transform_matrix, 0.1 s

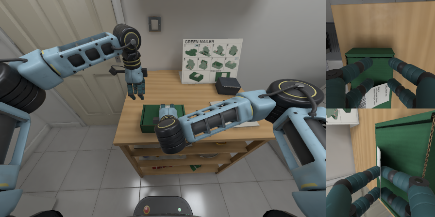R 455 -18 125, 83 0 -56, -56 0 -83, 0, tips 19 -6 130, 19 6 130, -19 5 130, -19 -6 130. L 519 111 175, 0 0 -100, 100 0 0, 22, tips 19 19 131, 19 -19 131, -19 -19 131, -19 19 131. Base. Head 0 47. Camera 133 1 497, 68 0 -73, 0 -100 0
right matrix: 0.001 -0.560 0.829 0.455 -1.000 -0.003 -0.001 -0.018 0.003 -0.829 -0.560 0.125; gripper: 0.000; thumb: 0.019 -0.006 0.130; index: 0.019 0.006 0.130; middle: -0.019 0.005 0.130; ring: -0.019 -0.006 0.130
left matrix: 0.002 1.000 0.001 0.519 1.000 -0.002 0.002 0.111 0.002 0.001 -1.000 0.175; gripper: 0.022; thumb: 0.019 0.019 0.131; index: 0.019 -0.019 0.131; middle: -0.019 -0.019 0.131; ring: -0.019 0.019 0.131
base: 0.000 0.000 0.000
head: -0.001 0.821

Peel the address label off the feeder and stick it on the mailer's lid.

right matrix: 0.001 -0.532 0.847 0.447 -1.000 -0.003 -0.001 -0.018 0.003 -0.847 -0.532 0.109; thumb: 0.019 0.003 0.126; index: 0.019 -0.006 0.124; middle: -0.019 -0.007 0.124; ring: -0.019 0.010 0.122
left matrix: 0.002 1.000 0.004 0.518 1.000 -0.002 0.003 0.061 0.003 0.004 -1.000 0.160; thumb: 0.019 0.018 0.131; index: 0.019 -0.020 0.131
head: 0.001 0.820
